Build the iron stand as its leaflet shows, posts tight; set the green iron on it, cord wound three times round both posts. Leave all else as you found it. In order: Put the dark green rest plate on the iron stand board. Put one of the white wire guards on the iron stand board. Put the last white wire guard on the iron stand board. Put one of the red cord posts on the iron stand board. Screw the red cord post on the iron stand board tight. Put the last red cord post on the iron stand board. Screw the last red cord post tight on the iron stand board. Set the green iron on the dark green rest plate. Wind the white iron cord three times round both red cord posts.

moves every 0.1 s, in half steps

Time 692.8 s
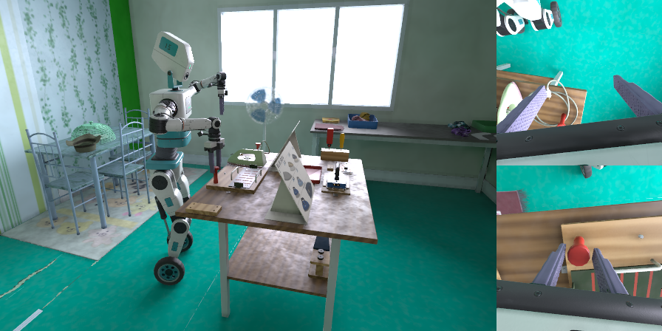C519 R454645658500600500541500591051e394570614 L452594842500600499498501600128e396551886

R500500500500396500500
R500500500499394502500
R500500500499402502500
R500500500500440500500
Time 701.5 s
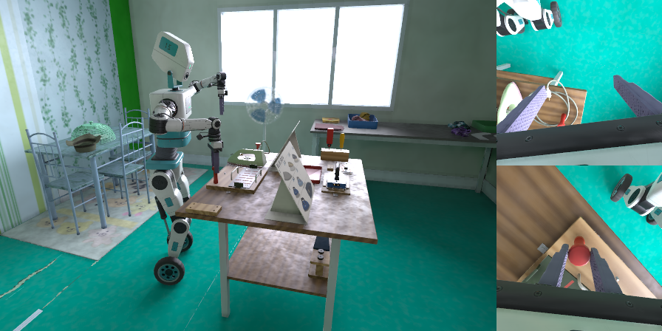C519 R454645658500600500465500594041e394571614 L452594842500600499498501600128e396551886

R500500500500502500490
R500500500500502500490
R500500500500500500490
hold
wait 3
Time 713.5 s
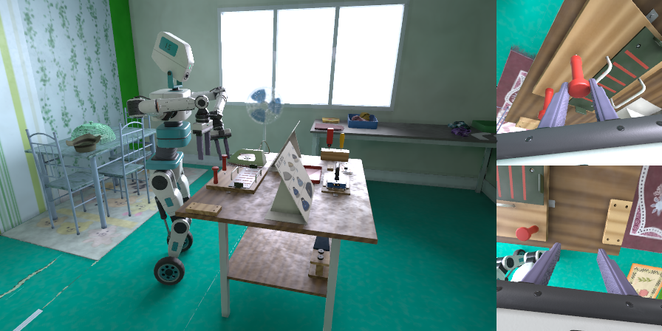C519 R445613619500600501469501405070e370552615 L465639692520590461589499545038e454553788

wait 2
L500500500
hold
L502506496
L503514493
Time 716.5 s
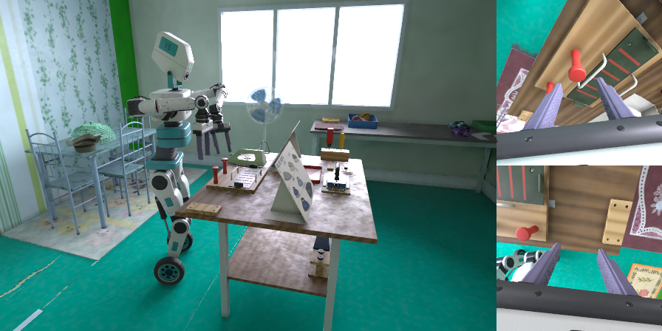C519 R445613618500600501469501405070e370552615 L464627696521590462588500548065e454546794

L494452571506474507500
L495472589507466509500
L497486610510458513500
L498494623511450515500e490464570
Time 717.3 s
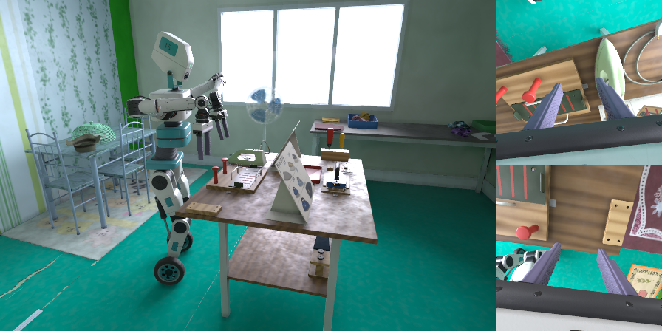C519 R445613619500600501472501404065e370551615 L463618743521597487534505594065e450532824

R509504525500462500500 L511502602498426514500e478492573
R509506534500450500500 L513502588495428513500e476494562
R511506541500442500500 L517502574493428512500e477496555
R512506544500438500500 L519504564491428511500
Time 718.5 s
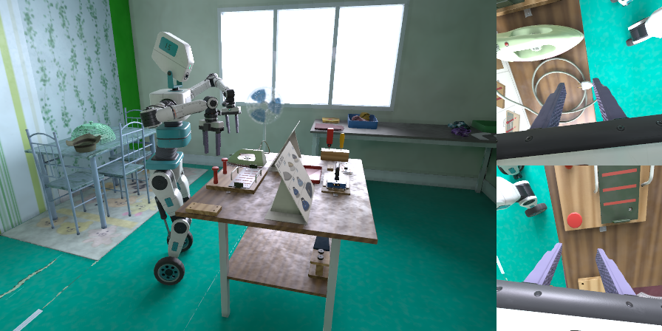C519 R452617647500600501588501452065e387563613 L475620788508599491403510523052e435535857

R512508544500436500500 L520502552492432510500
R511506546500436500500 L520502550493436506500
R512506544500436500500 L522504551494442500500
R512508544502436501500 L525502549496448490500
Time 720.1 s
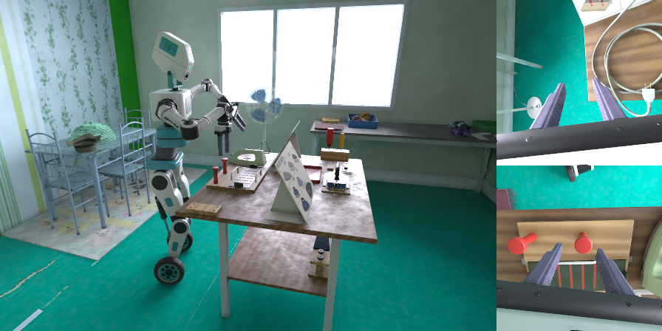C519 R464630691499600500544500590065e428581629 L494620827555580524482540410052e422545873

L515500543490448487500
L513500542488448488500
R500500500 L512502544485448489500e512502492
L511504541482448490500e509502495
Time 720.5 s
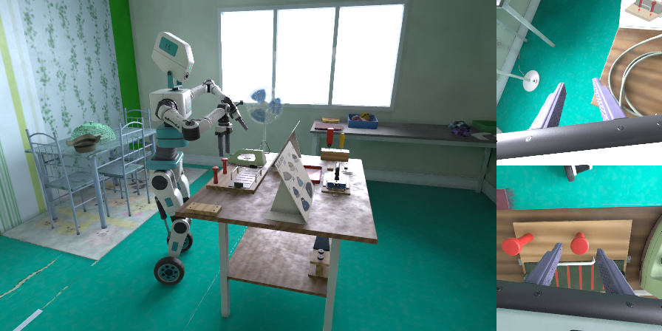C519 R465632693500600500544500590065e428582630 L497621838549578540527530408052e426546872

L511502541480448491500e506504496
L510504539479448493500
L508506538476448496500
L509506536476452496500
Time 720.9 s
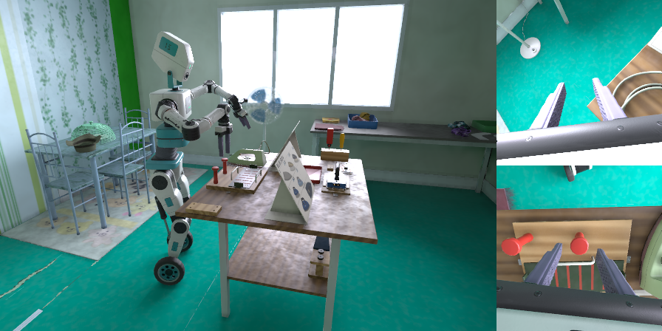C519 R465632693500600500544500590065e428582630 L500622847535583543563513423052e427548871

L508504534476456496500
L507504525477464497500
L506502516485474500500
L502500510491486501500
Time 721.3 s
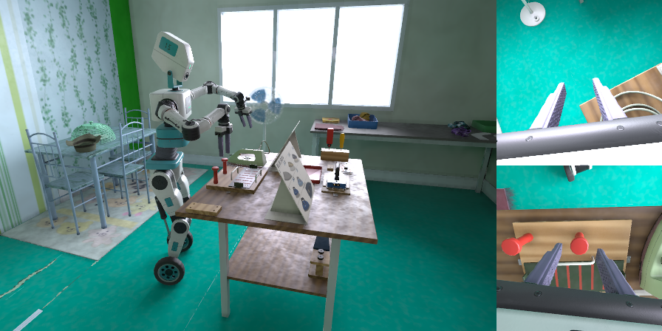C519 R465632693500600500544500590065e428582630 L501622852526589538581501441052e426550872

hold
L501500503
hold
hold
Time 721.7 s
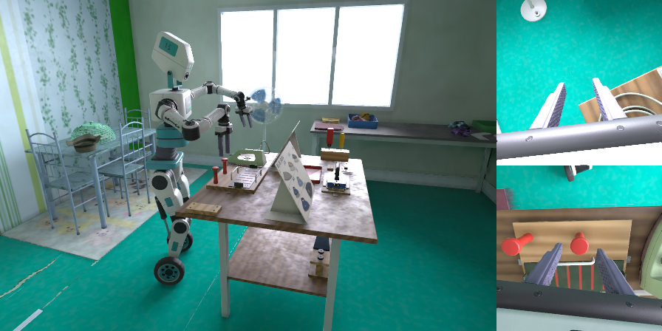C519 R465632693500600500544500590065e428582630 L501622853524590537583500444052e426550873

R500512500
R500526500
R500540500
R500546500
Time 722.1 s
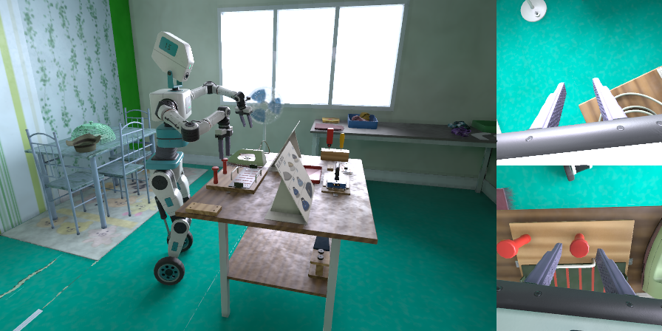C519 R465637693500600500544500590065e427584630 L501622853524590537583500444052e426550873

R499542502
R500532500
R500518500
hold
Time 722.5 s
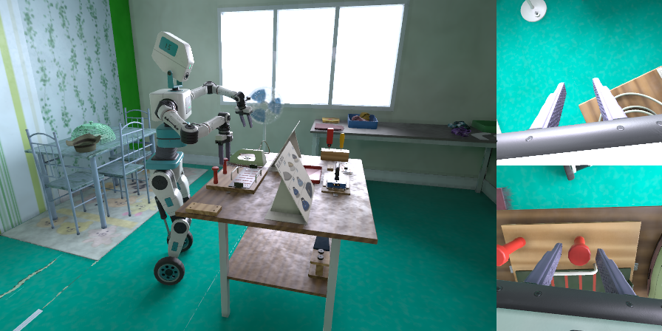C519 R465644693500600500544500590065e426586630 L501622853524590537583500444052e426550873

hold
R499500502500500500460
R500500500500500500460
R500500500500500500460
hold
R500500500500500500460
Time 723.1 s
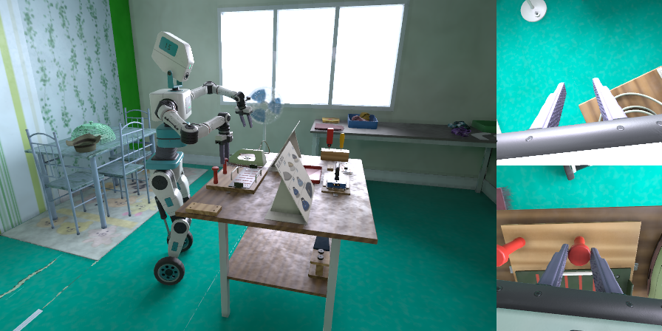C519 R465644693500600500544500590041e426586630 L501622853524590537583500444052e426550873

R500500500500500500490
R500500500500500500490
R500500500500500500490
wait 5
R500500500500544500500
R500500500500588500500
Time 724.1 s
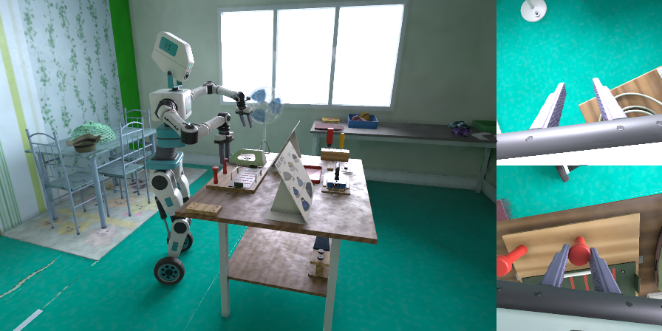C519 R465644693500600500556500583038e426587630 L501622853524590537583500444052e426550873

R500500500500602500500
R502500501500604500500
R501500503500604500500
R501500503500604500500
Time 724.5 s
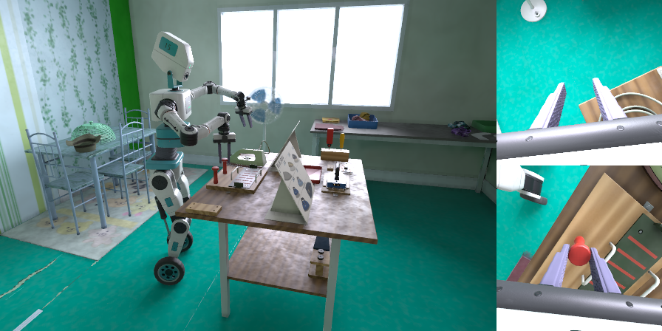C519 R464644693500600500600500509038e426589630 L501622853524590537583500444052e426550873

R502500501500604500500
R502500501500606500500
R504500502500606500500
R504500502500604500500
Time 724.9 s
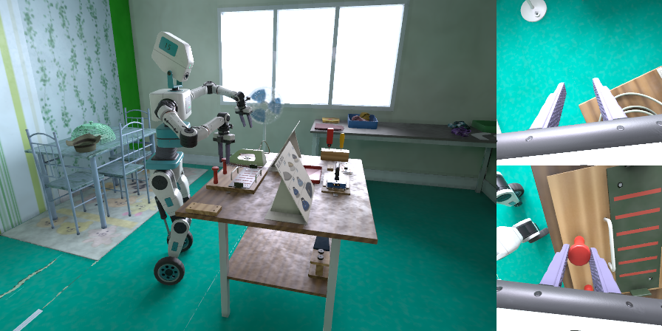C519 R464644693500600500576500435038e425591631 L501622853524590537583500444052e426550873

R504500502500604500500
R504500502500604500500
R504500502500606500500
R506500500500606500500e503494499
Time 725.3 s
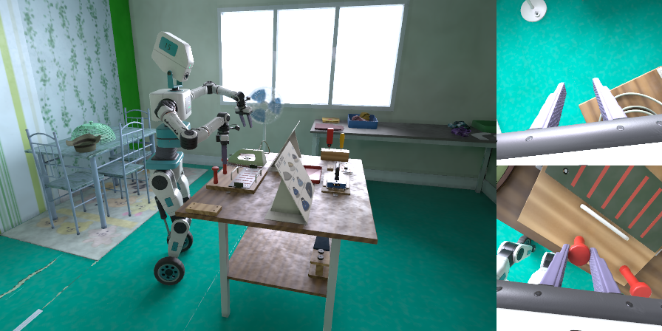C519 R464644694500600500506500400038e425593632 L501622853524590537583500444052e426550873

R504500500500604500500e504484495
R504500500500604500500
R505500498500606500500
R505500498500606500500
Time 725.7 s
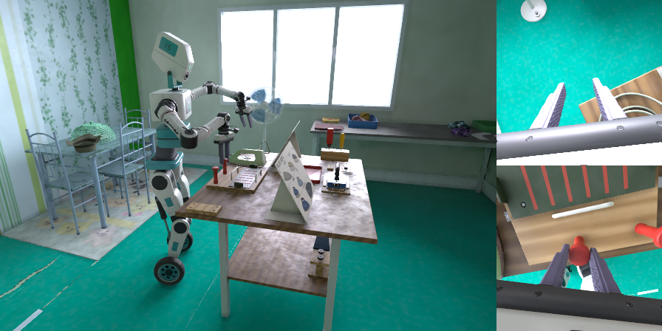C519 R464644694500600501433500426038e425593631 L501622853524590537583500444052e426550873

R505500498500604500500e501492498
R505500498500604500500
R503500497497606501500
R503500497497598501513e503504503
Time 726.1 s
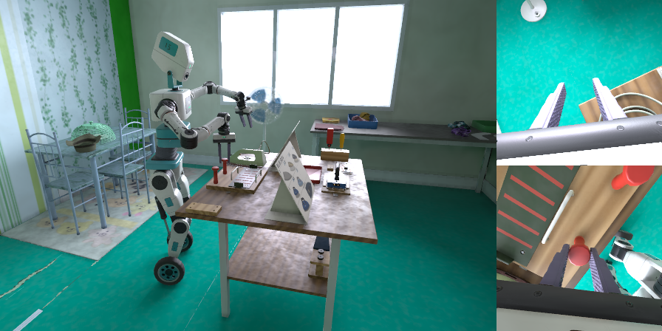C519 R464645694500600501400500496038e425593631 L501622853524590537583500444052e426550873

R503500497499560502500
R503500497499522502500
hold
hold
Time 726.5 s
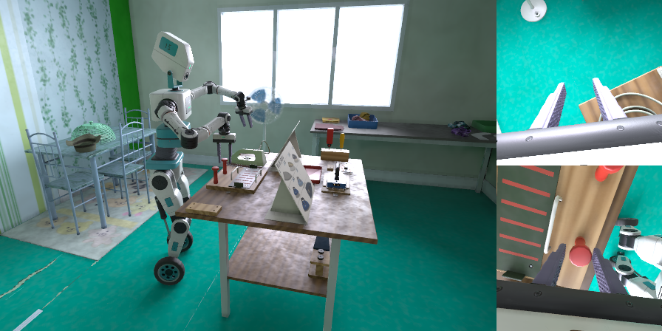C519 R465645694500600500401500514051e425593631 L501622853524590537583500444052e426550873

R498500499
R498500499500492500500
R500500500500454500500
R500500500500416500500
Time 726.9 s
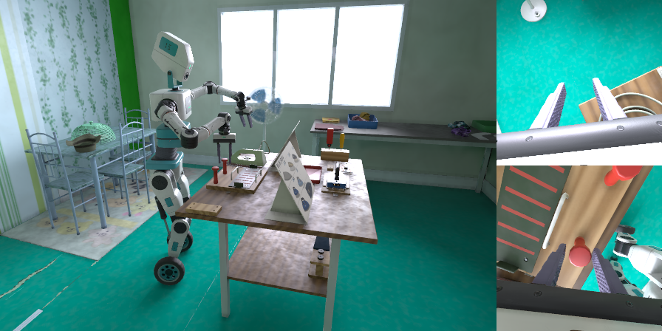C519 R465644694499600500401499490051e425592631 L501622853524590537583500444052e426550873

R500500500500400500500
R500500500501396498500
R500500500501394498500
R500500500500394500500
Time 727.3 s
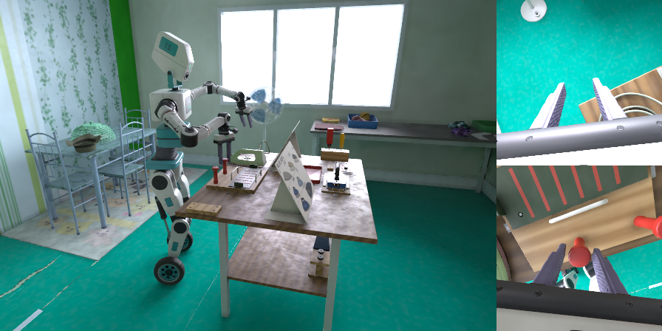C519 R465645694500600500438500422051e426590631 L501622853524590537583500444052e426550873

R500500500500396500500
R500500500502396501500
R498500499502396501500
R500498500500396500500
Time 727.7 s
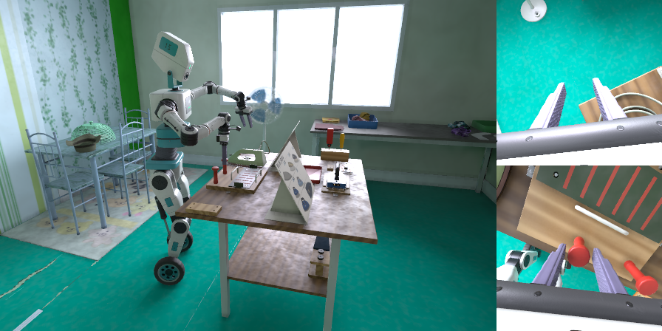C519 R465645693499600500502500400051e426589630 L501622853524590537583500444052e426550873

R502498501501396498500
R500500500500396500500
R500500500500396500500
R500500500502394501500
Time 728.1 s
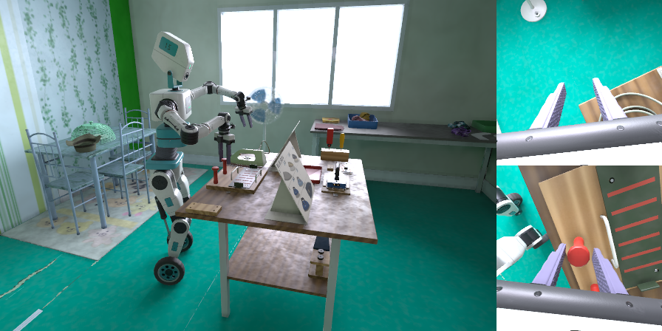C519 R465644694500600500580500440051e426587630 L501622853524590537583500444052e426550873

R500502500502396501500
R500500500500396500500
R500500500501396498500e502484496
R500500500501396498500
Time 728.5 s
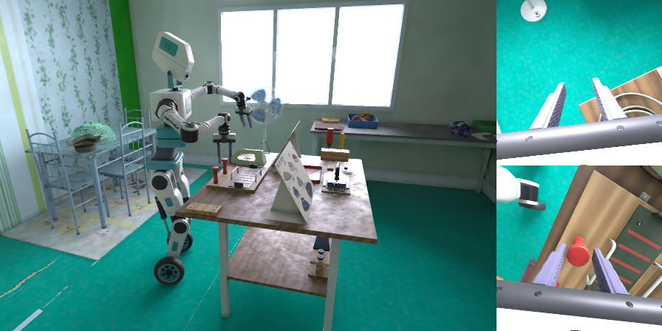C519 R465645693500600500599500515051e426585629 L501623853524590537583500444052e426550873

R500500500500396500500
R500500500500394500500
R500500500500394500500
R500500500500396500500
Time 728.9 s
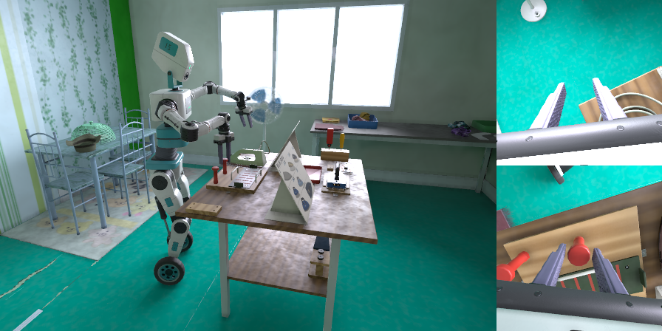C519 R465645694500600500558500582051e427583629 L501622853524590537583500444052e426550873

R500500500500396500500
R501500498500396500500
R500500500500396500500
R500500500500396500500
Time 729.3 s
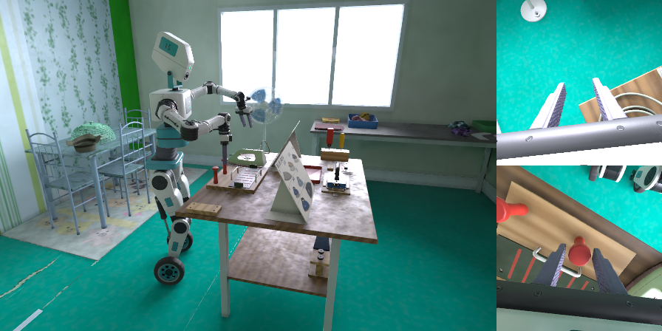C519 R465645694500600500482500598051e427582629 L501622853524590537583500444052e426550873

R500500500500396500500
R500500500500402500500
R500500500500440500500
R500500500500480500500
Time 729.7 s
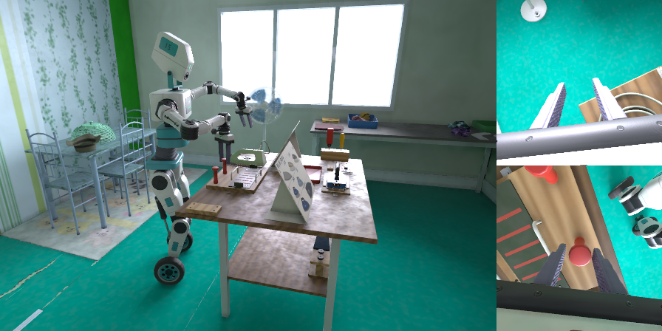C519 R465644694500600500433500574051e427582629 L501622853524590537583500444052e426550873

hold
R500500500500500500460
R500500500500500500460
R500500500500500500460
hold
R500500500500500500460
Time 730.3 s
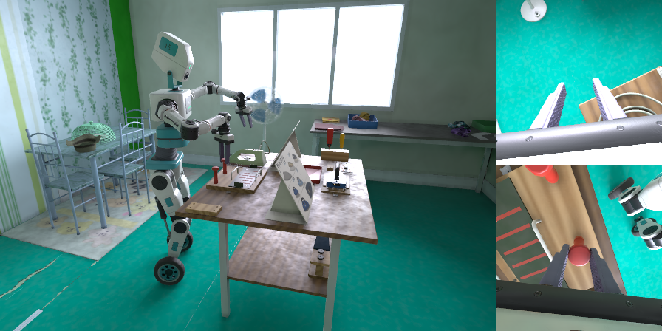C519 R465644694500600500431499573038e427582629 L501622853524590537583500444052e426550873

R501500498500502500490
R501500498500502500490
R501500498500500500490
hold
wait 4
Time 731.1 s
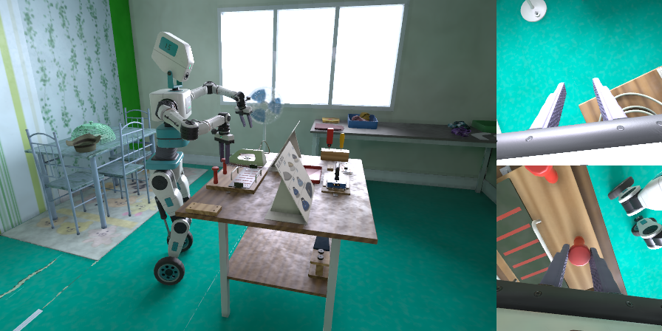C519 R465644694499600501432499573038e427582629 L501622853524590537583500444052e426550873

R501500498500544500500
R501500498498588499500
R501500498498604499500
R501500498499606502500e500500500
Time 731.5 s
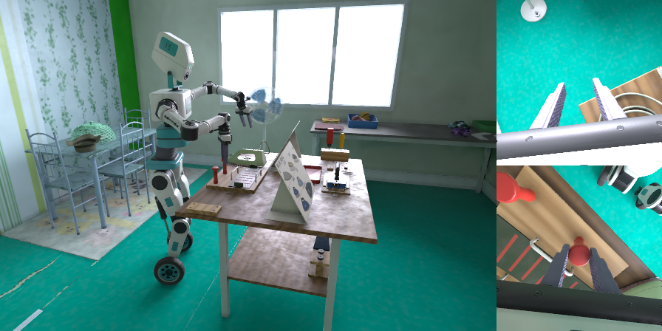C519 R465645694500600501478499597038e427583629 L501622853524590537583500444052e426550873

R501500498499604502500
R500500500497604501500
R500500500498604499500
R500500500497604501500
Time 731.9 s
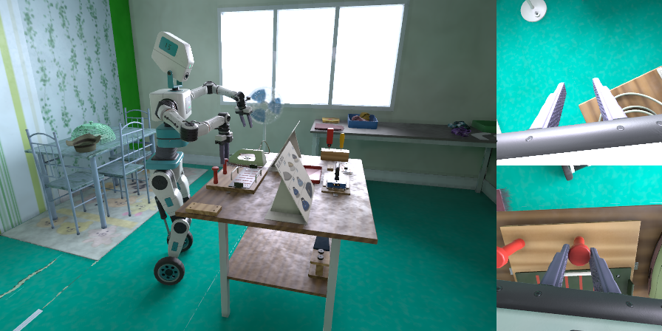C519 R465645693500600501554499584038e426583629 L501622853524590537583500444052e426550873

R500500500499606502500
R502500501499606502500
R502500501499604502500
R502500501499604502500
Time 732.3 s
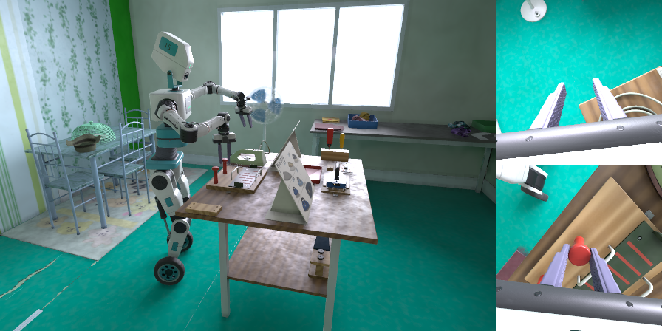C519 R464645693500600501598499520038e426585629 L501622853524590537583500444052e426550873

R502500501499604502500
R502500501499604502500e505502504
R504500502501604503500
R504500502501606503500
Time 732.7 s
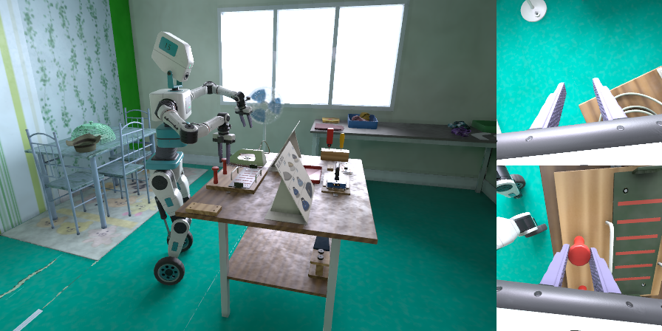C519 R464645693500600500583500444038e426586629 L501622853524590537583500444052e426550873

R504500502501606503500
R504500502502604501500
R504500502502604501500
R504500500502606501500
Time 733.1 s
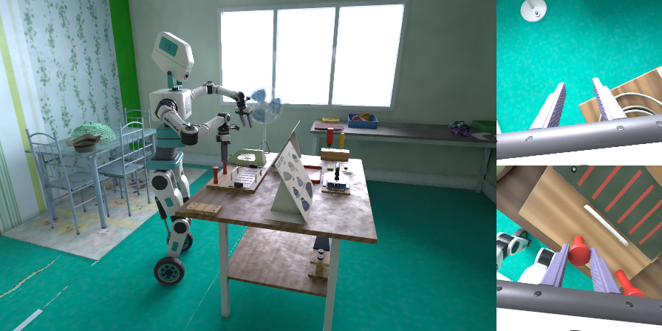C519 R464645693499600499527500404038e426588630 L501622853524590537583500444052e426550873

R504500500501606498500
R504500500501604498500
R504500500501604498500
R504500500500606500500
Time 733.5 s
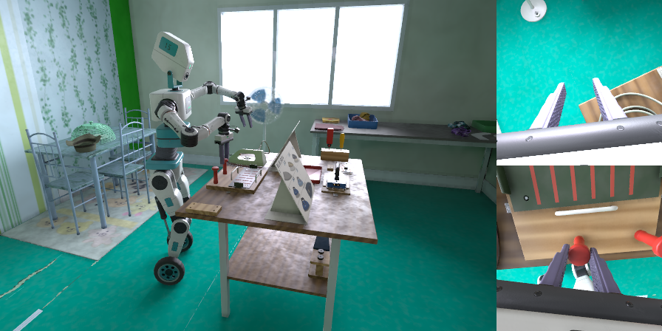C519 R464645694499600500450500413038e426591631 L501622853524590537583500444052e426550873

R505500498500606500500e498502499
R505500498498604499500
R503500497498604499500
R503500497498598499513
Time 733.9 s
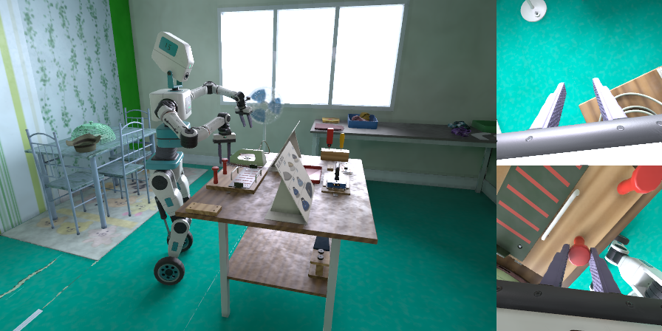C519 R464645694499600501403499476038e425592631 L501622853524590537583500444052e426550873

R503500497498562499500
hold
hold
R500500500500492500500
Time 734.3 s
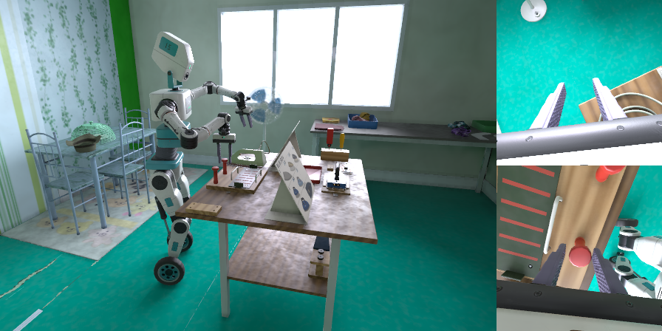C519 R465645693500600500401500513051e425593631 L501622853524590537583500444052e426550873

R499500502500456500500
R500500500500416500500
R500500500500398500500
R500500500500396500500
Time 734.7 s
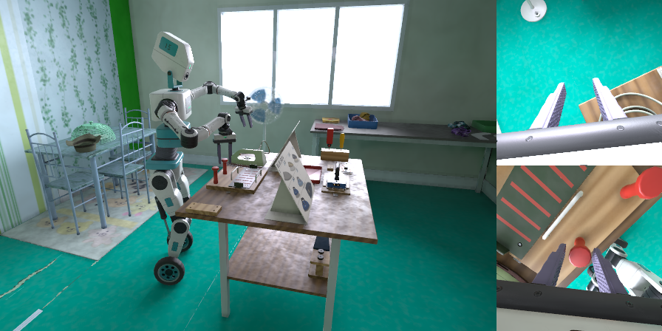C519 R465645693500600500408500461051e425591631 L501622853524590537583500444052e426550873

R500500500500394500500
R500500500500394500500
R500500500502396501500
R500500500502396501500
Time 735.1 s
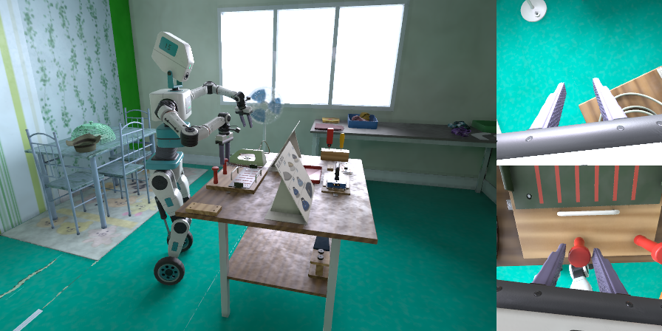C519 R465645694499600500464500407051e426590631 L501622853524590537583500444052e426550873

R500500500501396498500
R500498500501396498500
R500500500500396500500
R500500500500396500500
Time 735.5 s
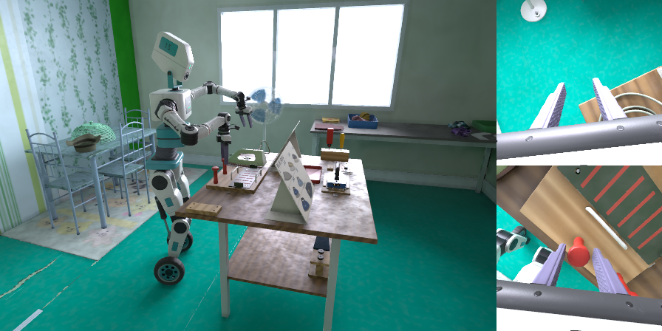C519 R465645693500600500542500409051e426588630 L501622853524590537583500444052e426550873

R500500500502396501500
R500500500502396501500
R500500500500394500500e502488496
R500500500500394500500
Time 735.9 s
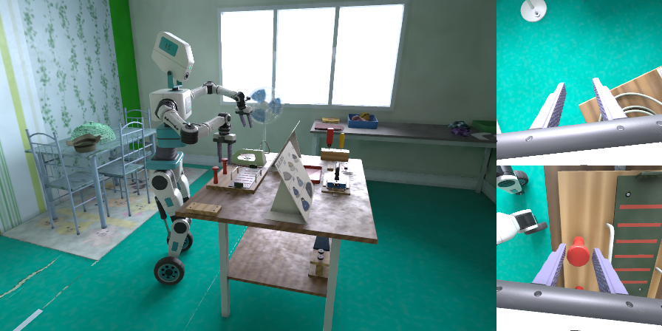C519 R465645693499600500590501457051e426586630 L501622853524590537583500444052e426550873

R500500500500396500500
R500500500500396500500
R500500500502396501500
R500500500502396501500
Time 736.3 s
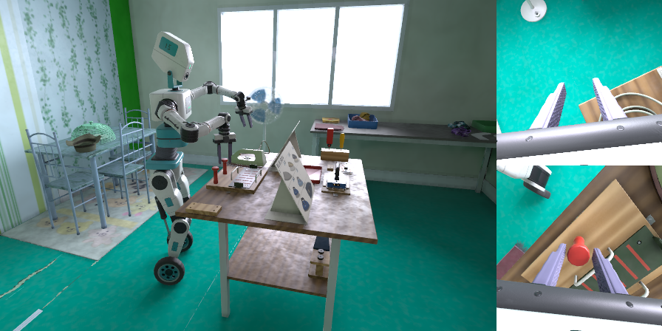C519 R465645693499600500589501545051e427584629 L501622853524590537583500444052e426550873

R500500500501396498500
R500500500501396498500
R500500500500396500500
R500500500500396500500
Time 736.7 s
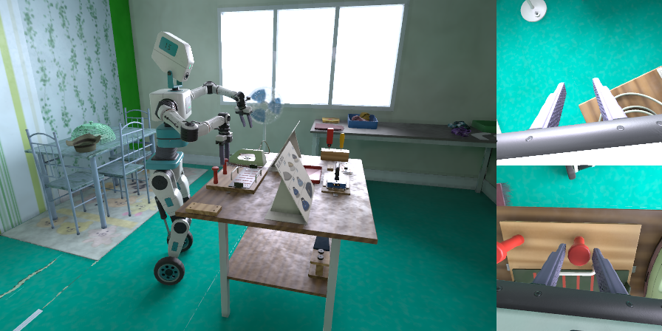C519 R465645693500600500531500595051e426583629 L501622853524590537583500444052e426550873

R500500500500394500500
R500500500500394500500
R500500500500396500500e503488499
R500500500500404500500
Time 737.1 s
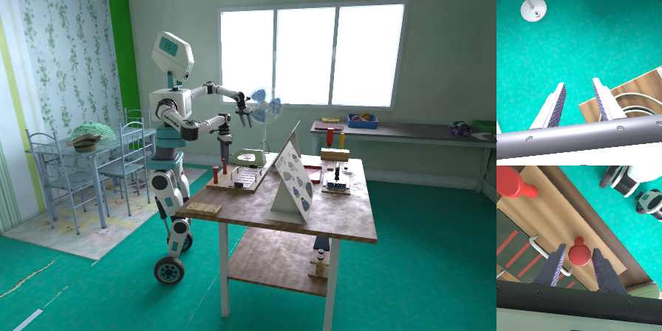C519 R465645694499600500453499588051e427582629 L501622853524590537583500444052e426550873

R500498500500440500500
hold
R500500500
R500500500500500500460
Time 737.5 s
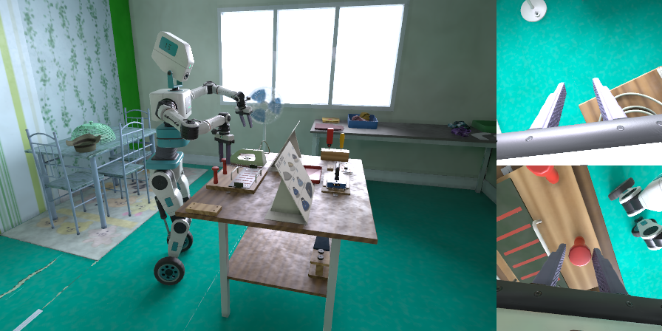C519 R465645693499600500431499573051e427581629 L501622853524590537583500444052e426550873

R500500500500500500460
R500500500500500500460
R500500500500500500460
R501500498500500500490
